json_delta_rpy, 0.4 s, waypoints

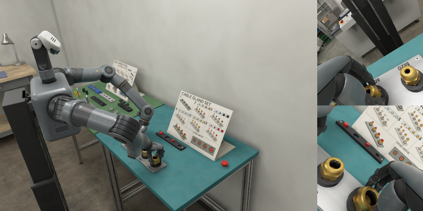R 466 -167 49, 0 0 -100, 95 31 -1, 44, tips 8 15 123, 26 78 125, 6 74 124, -14 43 56. L 427 13 47, 0 -1 -100, 93 36 0, 27, tips 27 -25 123, 25 -68 124, 6 -68 125, -14 -43 56. Base. Camera 69 -1247 959, 34 82 -45, 90 -42 -9

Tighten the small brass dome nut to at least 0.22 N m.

{"right": {"position": {"x": -0.6, "y": 1.3, "z": 12.5}, "rotation": {"roll": 0.0, "pitch": -0.1, "yaw": -0.2}, "grip": 0.64, "thumb": {"thumb_x": 8.0, "thumb_y": -8.3, "thumb_z": 0.5}, "index": {"index_x": 1.0, "index_y": 7.3, "index_z": 0.0}, "middle": {"middle_x": 0.0, "middle_y": 10.4, "middle_z": -0.4}, "ring": {"ring_x": 0.0, "ring_y": -2.7, "ring_z": 7.0}}, "left": {"position": {"x": -0.1, "y": -0.7, "z": 13.5}, "rotation": {"roll": 0.1, "pitch": 0.0, "yaw": -0.5}, "grip": 0.46, "thumb": {"thumb_x": -9.7, "thumb_y": 9.9, "thumb_z": 0.1}, "index": {"index_x": 1.1, "index_y": -7.7, "index_z": 0.0}, "middle": {"middle_x": 0.0, "middle_y": -8.2, "middle_z": 0.0}, "ring": {"ring_x": 0.0, "ring_y": 2.7, "ring_z": 7.0}}}
